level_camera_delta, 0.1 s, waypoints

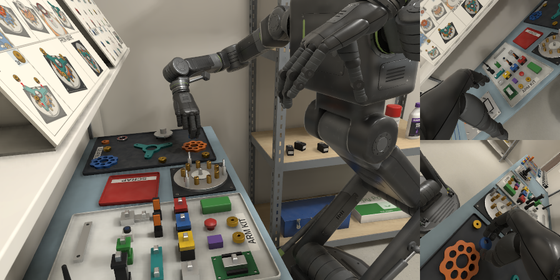R -74 380 998, 0 100 0, 34 0 -94, 23, tips 15 25 125, 24 62 126, 6 63 126, -10 41 63, -22 40 57. L 172 133 489, 1 100 0, 100 -1 -3, 96, tips 15 12 123, 21 -106 124, 4 -106 125, -13 -107 122, -28 -104 102. Base. Camera 1185, -2 38 93, 100 4 0

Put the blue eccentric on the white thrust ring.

R509490443500527500486t500505499i500498499m500499499r500500500l500500500 L500500500 B500500500
